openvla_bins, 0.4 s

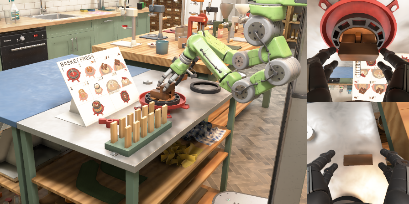R 179 -208 2120, -43 65 63, 66 -25 71, 102, tips 18 -59 147, 18 59 147, -18 59 147, -18 -59 147. L 72 -88 1646, -47 68 56, -53 28 -80, 99, tips 18 58 146, 18 -57 147, -18 -57 147, -18 58 146. Base. Camera 630, 2 -93 -36

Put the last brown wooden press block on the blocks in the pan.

128 128 128 128 128 128 206 128 128 128 128 128 128 128 128 128 128 128 128 127 109 115 127 126 124 204 128 128 128 128 128 128 128 128 128 128 128 128 128 128 128
